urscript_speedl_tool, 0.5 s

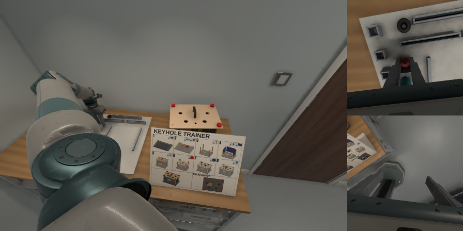R 463 218 22, 0 100 0, 68 0 -74, 128. L -521 693 694, 0 100 0, 99 0 -10, 25. Base. Head 47 41. Camera 720, 0 66 75, 100 0 0

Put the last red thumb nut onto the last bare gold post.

speedl(in_tool([-0.001, 0.000, 0.000, 0.00, 0.00, 0.00]), a=5) # right
rq_move(0) # right
speedl(in_tool([0.006, 0.073, -0.121, 0.00, 0.00, -0.09]), a=5) # left
rq_move(255) # left
set_base([0.000, 0.000, 0.000])
set_head([0.00, 0.00])
